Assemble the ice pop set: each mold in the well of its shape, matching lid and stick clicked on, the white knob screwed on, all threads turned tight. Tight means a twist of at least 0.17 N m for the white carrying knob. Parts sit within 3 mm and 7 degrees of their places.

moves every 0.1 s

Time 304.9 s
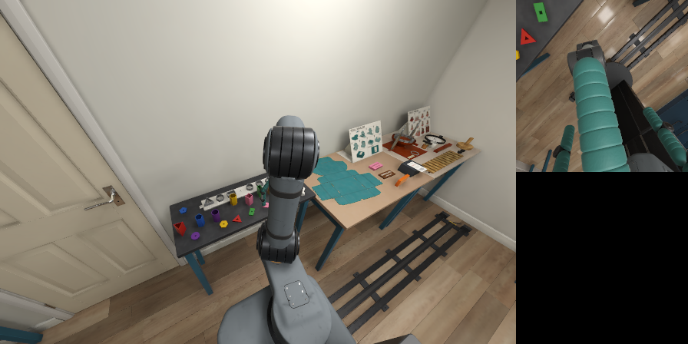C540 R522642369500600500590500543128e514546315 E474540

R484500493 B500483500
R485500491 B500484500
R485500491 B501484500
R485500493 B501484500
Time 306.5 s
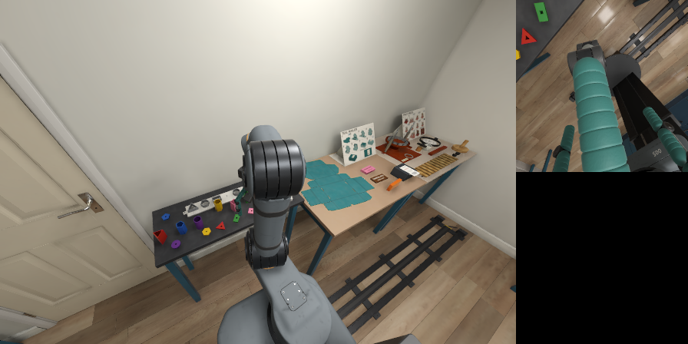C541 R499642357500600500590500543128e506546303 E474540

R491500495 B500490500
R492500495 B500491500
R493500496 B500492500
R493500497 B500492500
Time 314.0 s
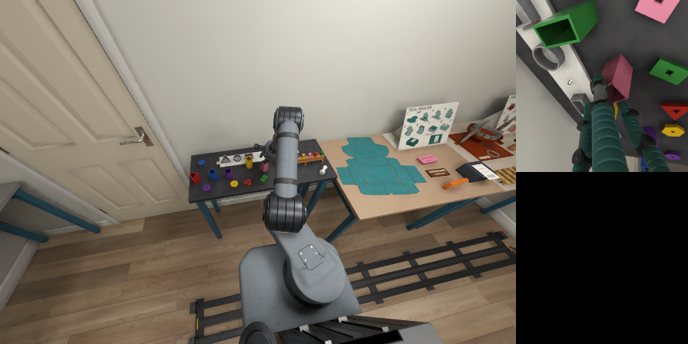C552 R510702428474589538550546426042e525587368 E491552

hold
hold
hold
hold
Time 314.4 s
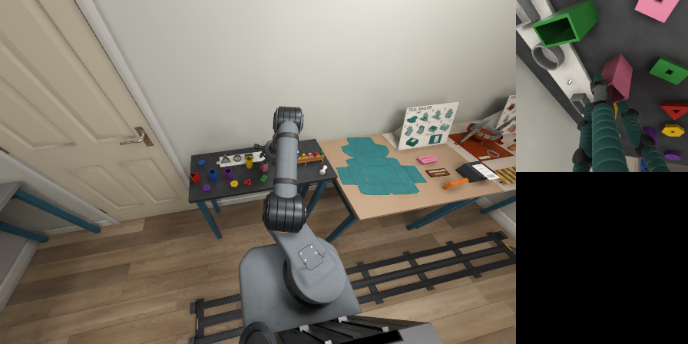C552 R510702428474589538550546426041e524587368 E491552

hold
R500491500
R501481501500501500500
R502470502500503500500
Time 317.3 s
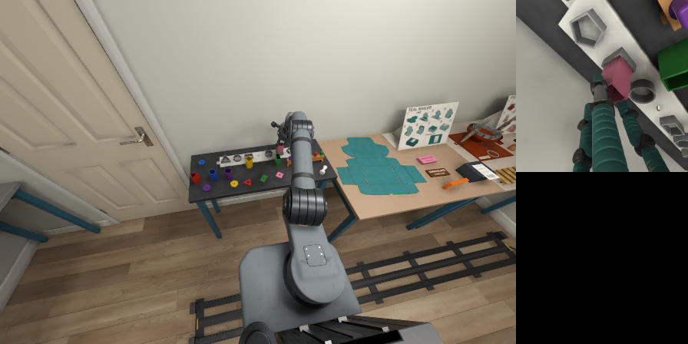C552 R539698463491589544517545412040e539606377 E491552

R500511500500500500500
R500506500
hold
hold
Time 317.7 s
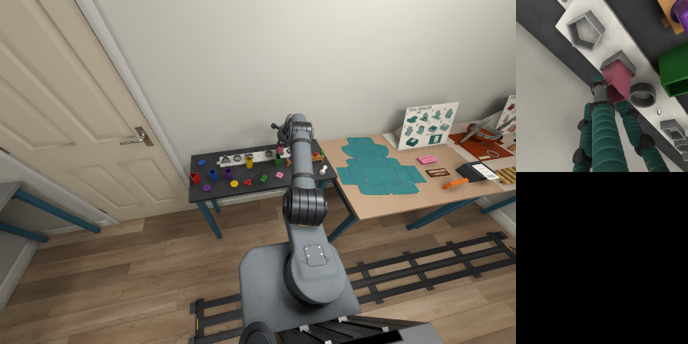C552 R539700463491589545517545413040e539608378 E491552

R500502500500500500510
hold
hold
hold
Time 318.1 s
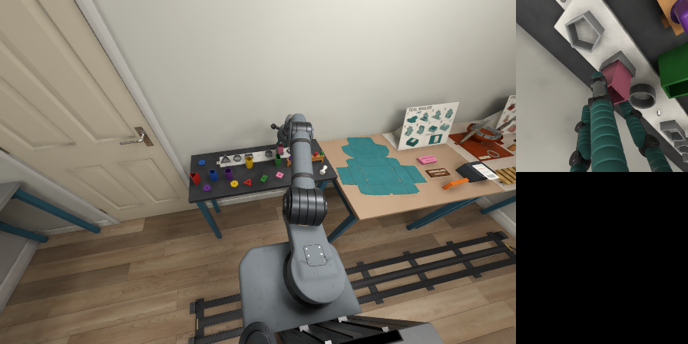C552 R539700463491589545517545413051e539608377 E491552

R500499500
hold
hold
hold
R500491500
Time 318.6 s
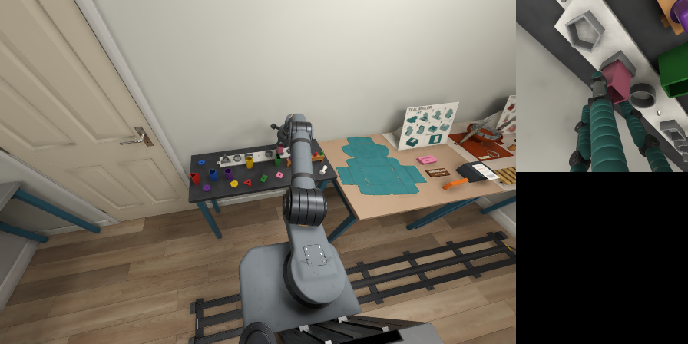C552 R539700463491589545517545413051e539608377 E491552

R500481500500499500511
R497470498
R493464495499498500500
R479469487499496500500
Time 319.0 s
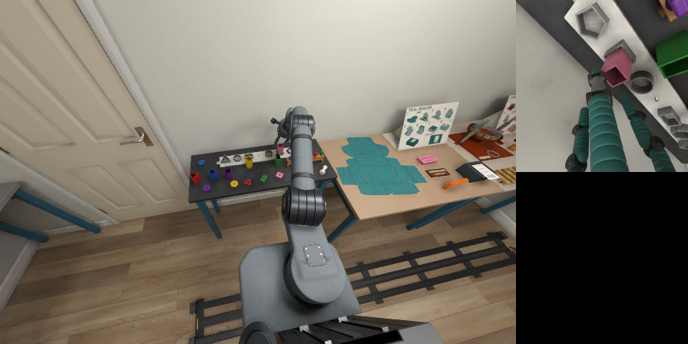C552 R537688462491589544519545413061e538598376 E491552

R465480479500494500500
R455491474500493500500
R454497473499492500500
R453500472499492500500
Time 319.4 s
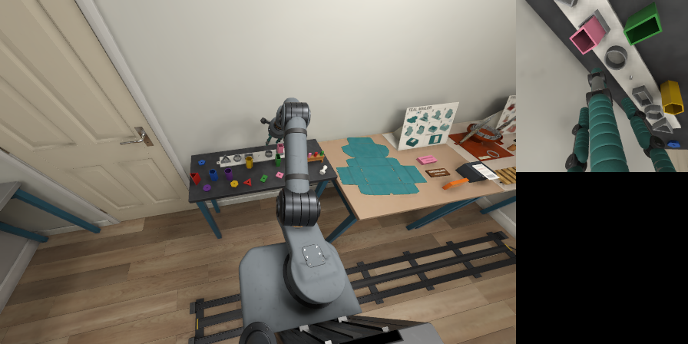C552 R520683452486589543528546415062e529584371 E491552

R454501472499492500500
R453501471499492500500
R454501472500492500500
R456505474500493500500
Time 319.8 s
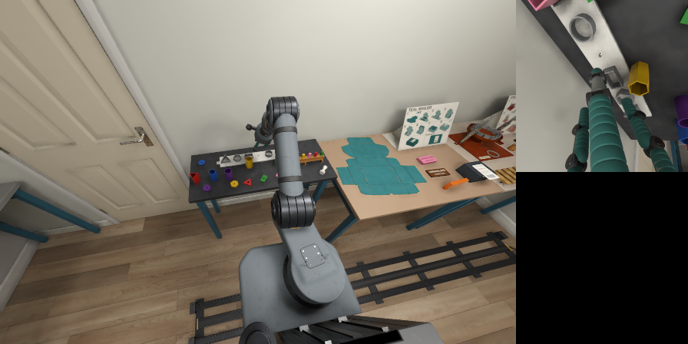C552 R500683440481589542537546419062e518577366 E491552

R461511477499494500500
R472521483499495500500
R486527491500496500500
R497524497
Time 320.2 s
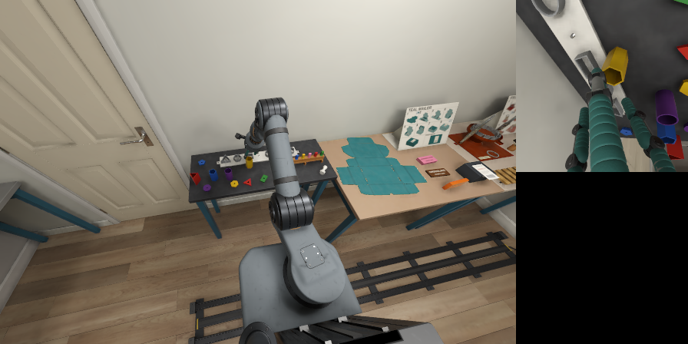C552 R488691433479589540544545422062e511580366 E491552

R500517500
R499508500
R499502500
hold
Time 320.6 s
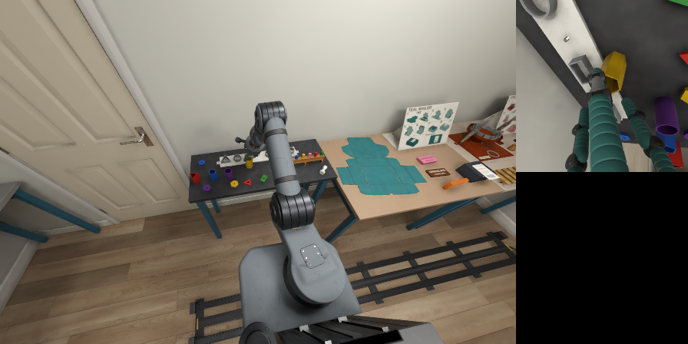C552 R487695433478589540544545422061e510583368 E491552

hold
R499504502
R497509504499500501500
R496512505
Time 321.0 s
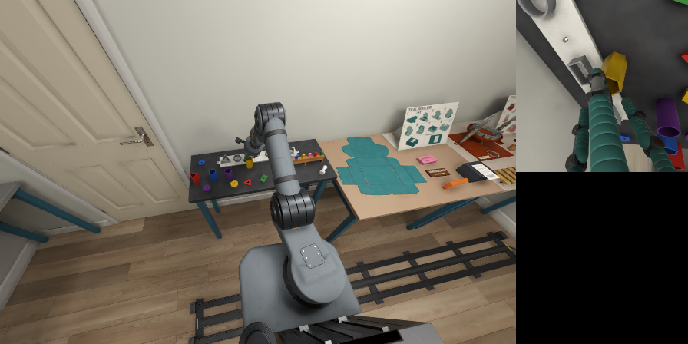C552 R487697433478589539544545422062e510585369 E491552

R497511506500500500500
R497509505
R497507504500500500474
R499504503
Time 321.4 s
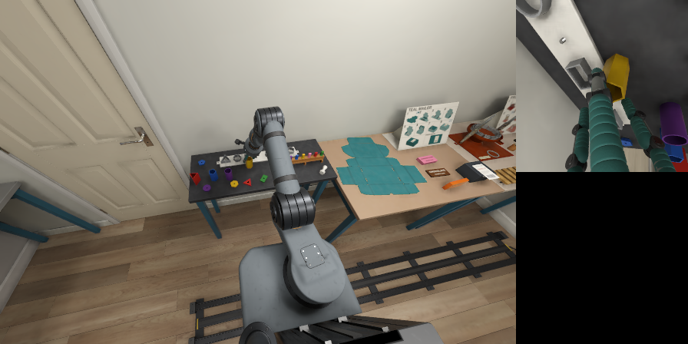C552 R486702435478589539544545422061e509590370 E491552

R500504501
hold
hold
hold
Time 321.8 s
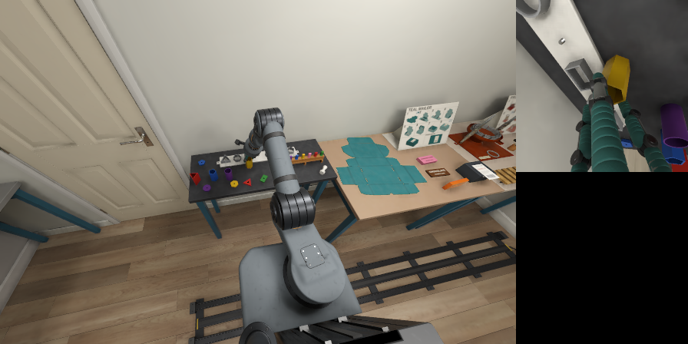C552 R485702436478589539544545422047e509590371 E491552

hold
hold
hold
hold
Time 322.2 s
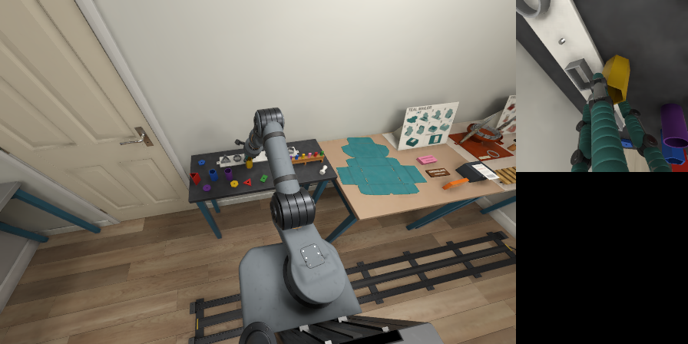C552 R485702436478589539544545422046e509590371 E491552

R499493501500499500500
R497484502
R489476506500497500500
R480473512500494500500
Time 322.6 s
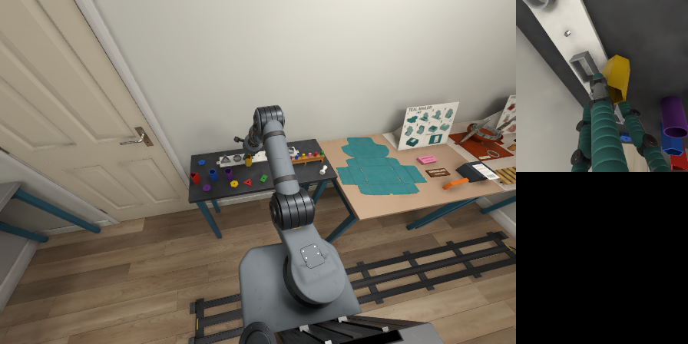C552 R483696437476589539545545423046e508587369 E491552

R471478517500492500500
R466484522500491500500
R467491520500491500500
R473496517501493500500
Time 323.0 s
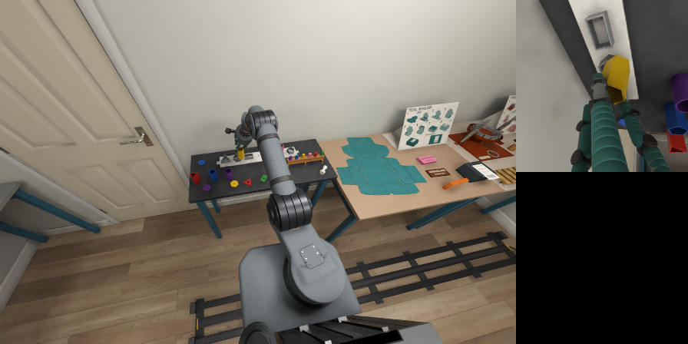C552 R470689445472590534555544429046e504593370 E491552

R481502513502495501500
R488505508501497501500
R494504504
hold
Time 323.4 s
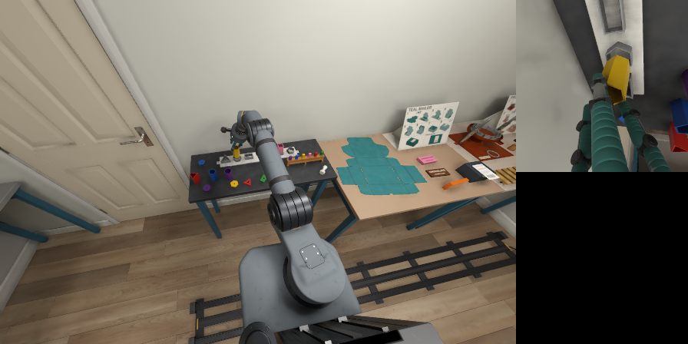C552 R464691448470590533558545432046e501602371 E491552

hold
R501500500
hold
hold
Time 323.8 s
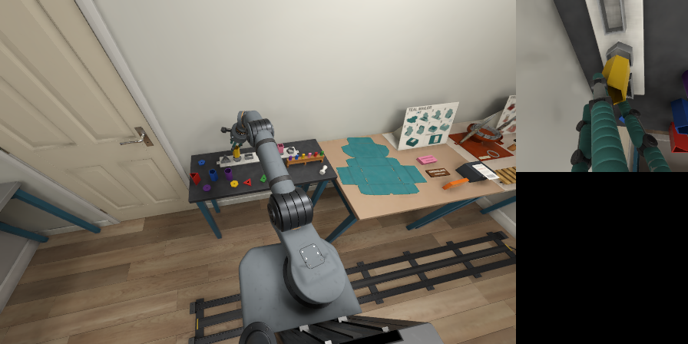C552 R465691449470589534558545432046e502602371 E491552

hold
R500505500
R501510500
R501511500
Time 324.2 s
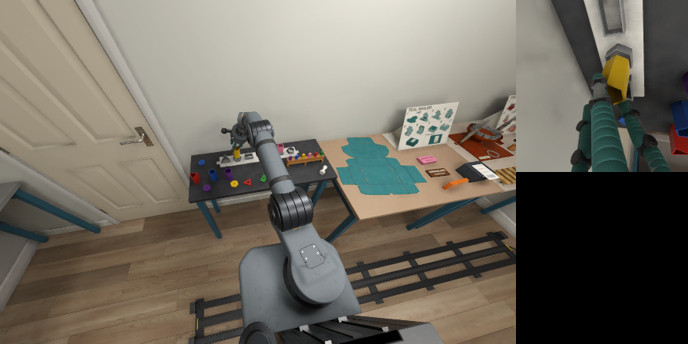C552 R465693449470589534558545432046e502603372 E491552

R500510500500501500500
R500509500
R500511500
R500512500
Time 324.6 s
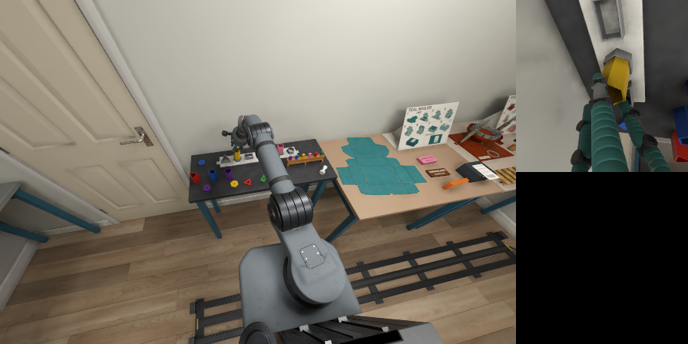C552 R465697449470589534557545432046e501606372 E491552

R500510500
R500506500
hold
hold
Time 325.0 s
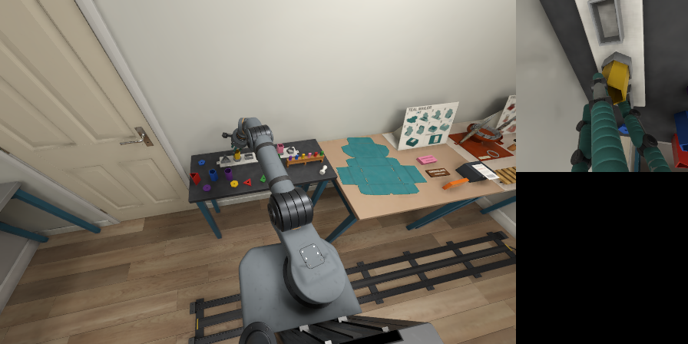C552 R465700449470589534558545432046e501609372 E491552

hold
R500502499500500500510
hold
hold
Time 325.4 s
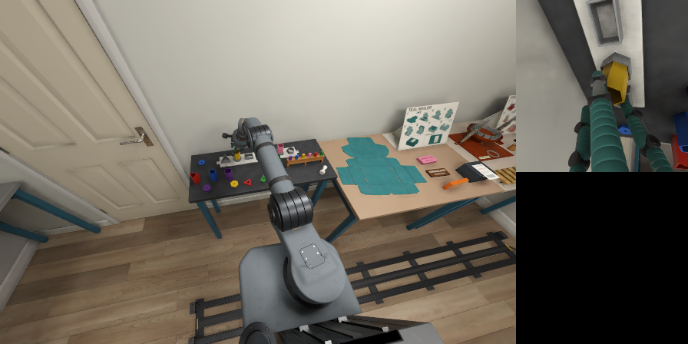C552 R465700448471589534558545432056e501609372 E491552

hold
hold
hold
R500492501
R500483500500500500508
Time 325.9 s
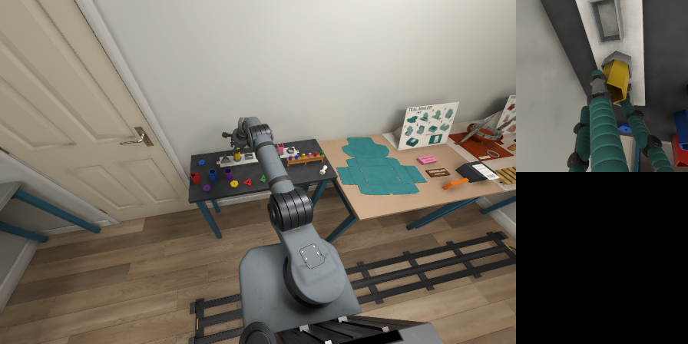C552 R465698449470589534558545432056e501608372 E491552

R500473498
R499467494499502499500
R496468482499505499500
R492476468498507499500
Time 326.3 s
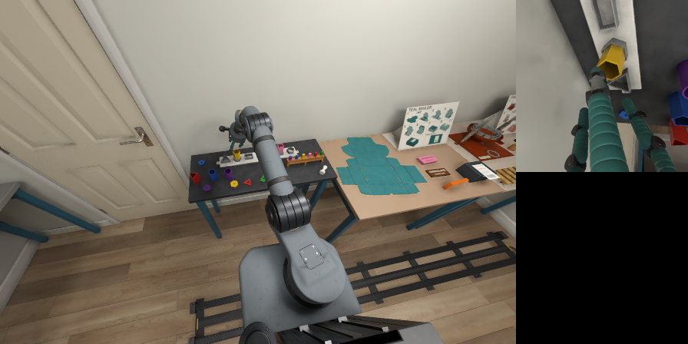C552 R464685443473590535554544429064e500594369 E491552

R490487458498508499500
R490495452498509498500
R490500450498510498500
R490502451497510498500
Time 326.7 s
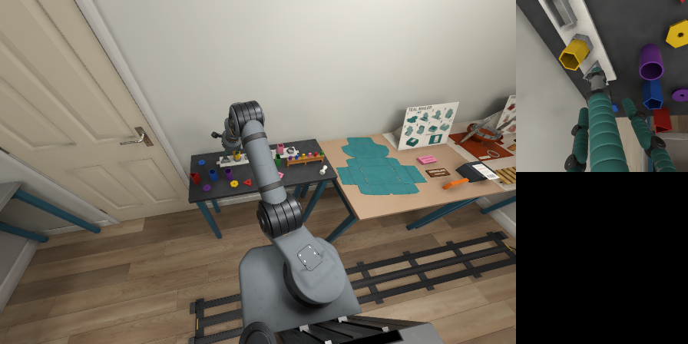C552 R459683423479591536545542421064e492577357 E491552

R491508455497509498500
R492515462498507498500
R495523475498505498500
R498526488498504499500
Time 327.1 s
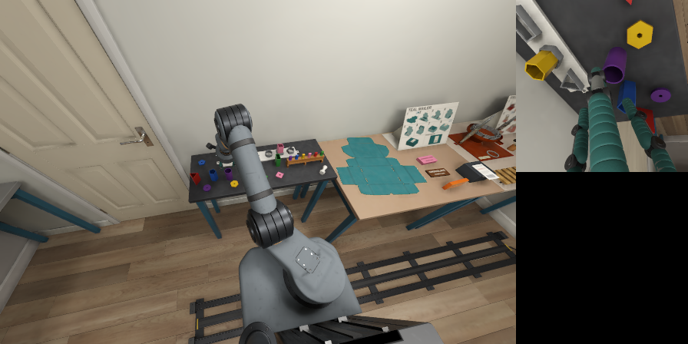C552 R457688410484592536538539416064e483575349 E491552

R500522496
R501516499
R501508499
hold
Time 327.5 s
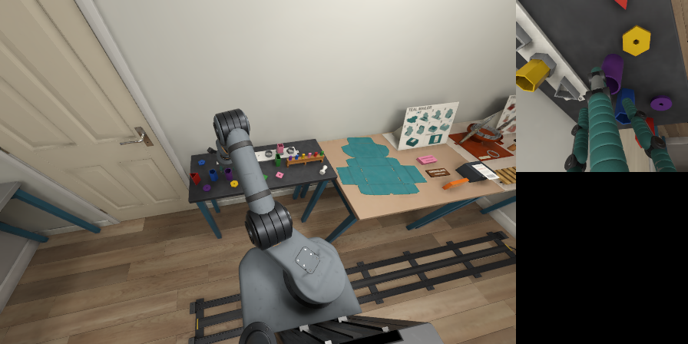C552 R456695409484592535537539415064e481580350 E491552

hold
hold
R499502501500502500500
R498504502500503500500
R496504502500503500500
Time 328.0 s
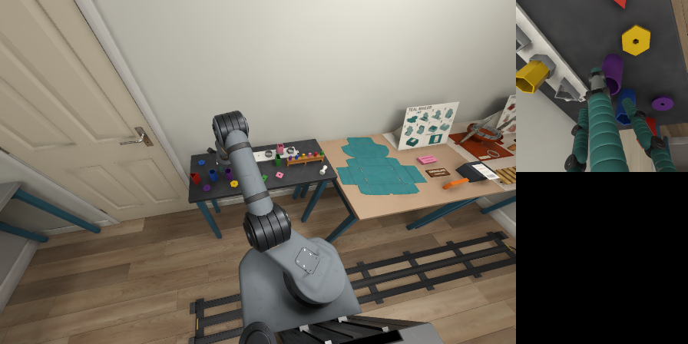C552 R456696409485592536535539414064e480581350 E491552

R497505502500503499500
R498507503
R498509504501501500500
R499511506
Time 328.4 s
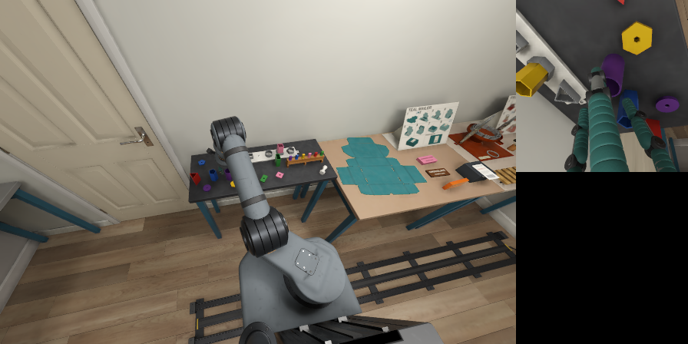C552 R455699411487592536532538413064e478585349 E491552

R499510505500501500474
R499507503
R499504500
hold
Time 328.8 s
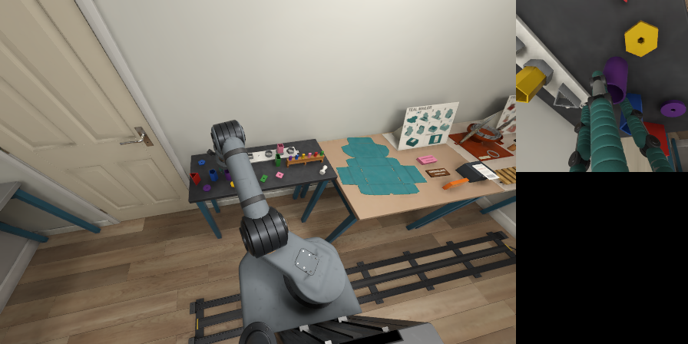C552 R455703412487592536531538413050e478589350 E491552

R500500500
hold
hold
hold
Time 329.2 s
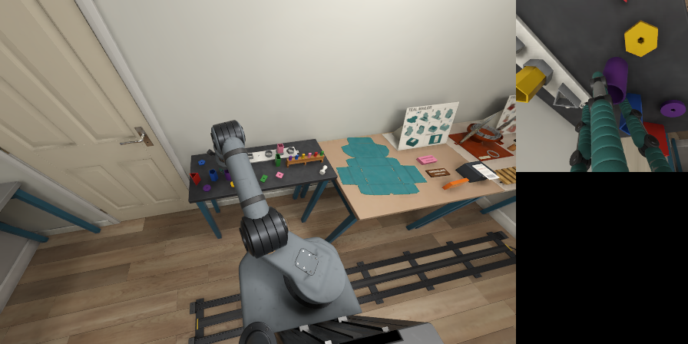C552 R455703412487592536531538413049e477589350 E491552

hold
hold
R501493501
R504485503
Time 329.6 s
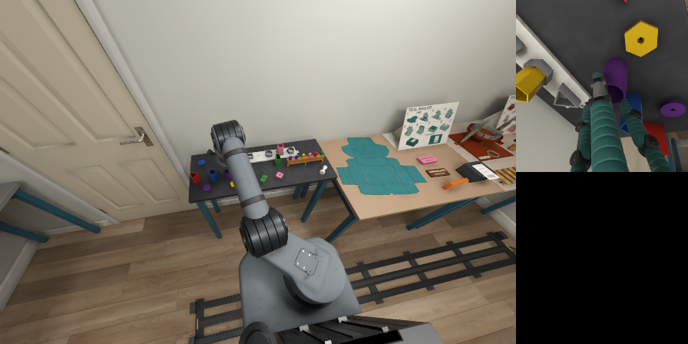C552 R455702412487592536532539413049e478588350 E491552

R513483510500501500500
R524486518500502500500
R534490526500502500500
R539493530500503500500
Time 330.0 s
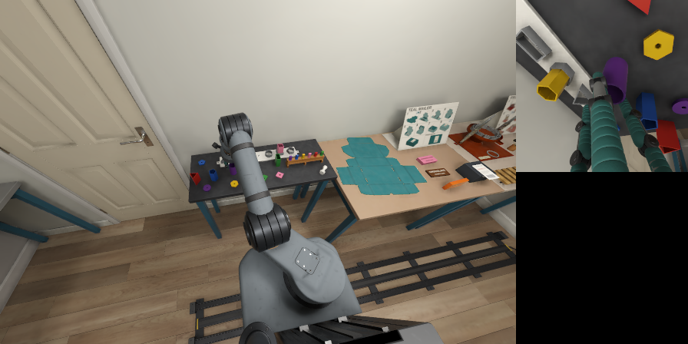C552 R464695419489592537530539413049e485584354 E491552

R540494531500503501500
R539494530500503501500
R540494530500502500500
R540494531500502500500
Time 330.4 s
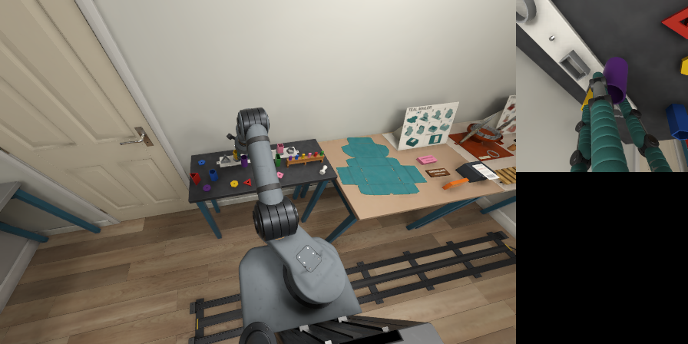C552 R481693432490592537526538411049e498585362 E491552

R540493531500503500500
R540493530500503500500
R541493531501503500500
R540494531501503500500
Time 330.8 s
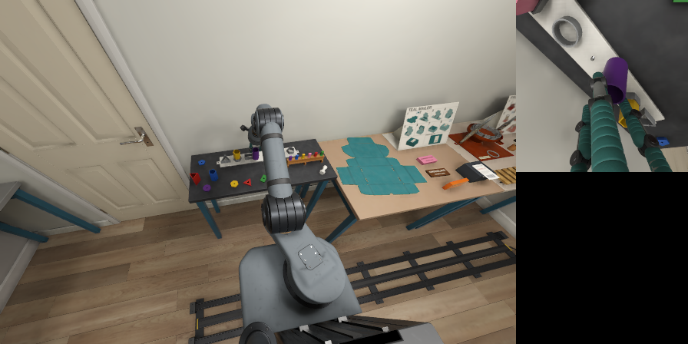C552 R499690445491593537522538410049e510589369 E491552

R538494530501503500500
R536495527501503500500
R531498523
R524501519500502500500
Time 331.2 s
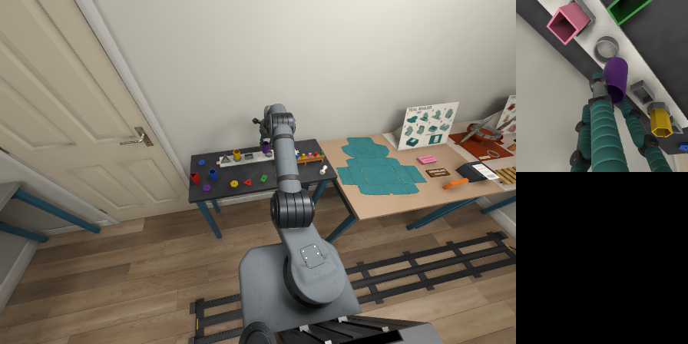C552 R515688457493592537519538409049e521598374 E491552

R515505513
R508508507
R503506503
R500502501501500500500
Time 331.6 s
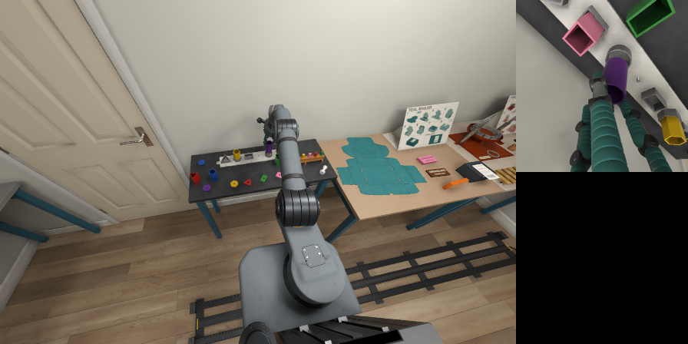C552 R519691460493593537517538409049e525605376 E491552

hold
hold
hold
hold
R500502499
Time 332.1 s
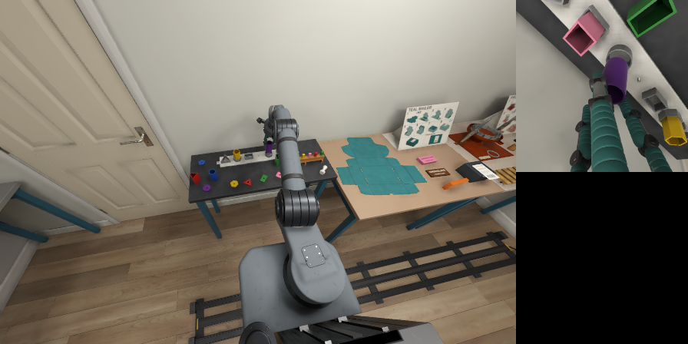C552 R519691460493592538517538409049e525604376 E491552

R501506499
R501508499
R500508499
R500507498
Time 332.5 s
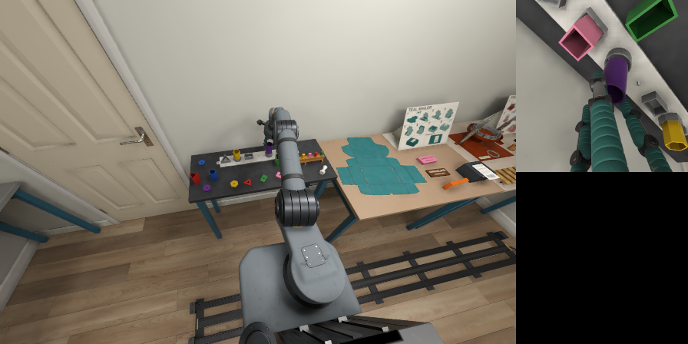C552 R519694460493592538517538409049e525605376 E491552

R500507499
R500509500
R500511500
R500511500
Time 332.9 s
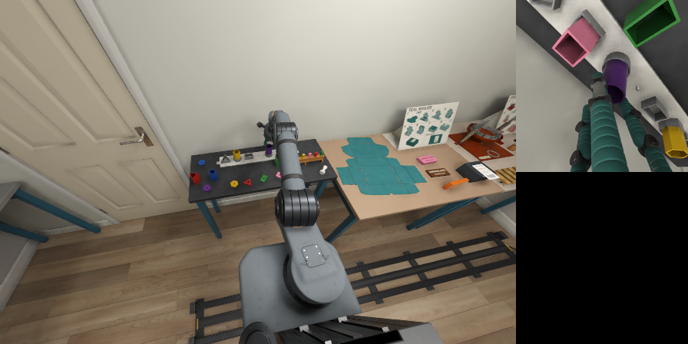C552 R519698459493592537517538409049e525608377 E491552

R500510500
hold
R500502500
hold
hold
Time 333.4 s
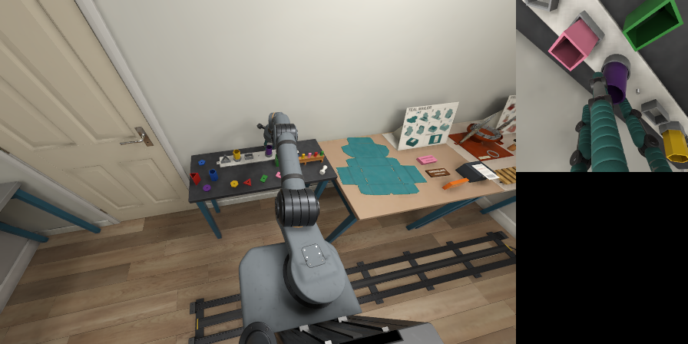C552 R520700460493592538517538409049e525610377 E491552

R500502500500500500510
hold
hold
hold
